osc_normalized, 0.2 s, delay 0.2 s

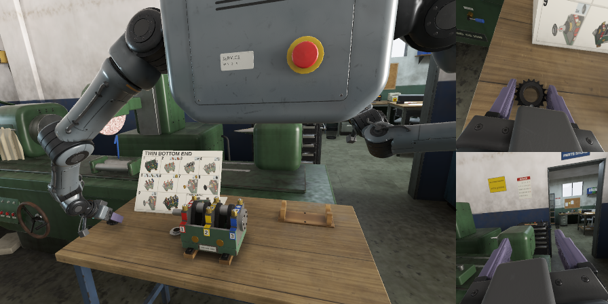R 535 -206 1276, 97 16 19, 15 -98 10, 80. L 263 700 844, 70 -5 -71, -4 -100 3, 56. Base. Camera -452 -54 1370, 92 29 -28, 29 -96 -5

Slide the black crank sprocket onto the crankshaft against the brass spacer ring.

[0.000, 0.000, 0.000, 0.000, 0.000, 0.000, -0.70, 0.002, -0.263, 0.097, -0.409, 0.080, 0.123, 0.01, 0.000, 0.000, 0.000]
